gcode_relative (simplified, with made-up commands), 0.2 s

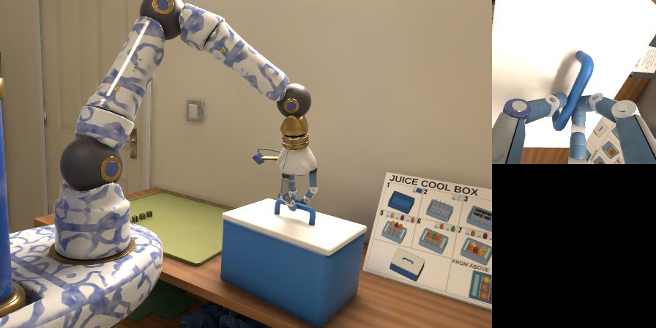R 430 -273 224, 26 -2 -96, 94 -24 26, 9, tips 0 -18 146, 10 6 143, -1 8 145. Base. Camera -398 -619 493, 84 51 -20, 53 -85 6

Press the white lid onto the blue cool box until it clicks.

G91 G1 X0.4 Y0.8 Z-0.8 A0.0 B0.0 C0.0 S11.1
M100 (thumb) 0.0 -2.1 0.0
M100 (index) 2.3 0.5 0.1
M100 (middle) -2.4 0.8 0.3
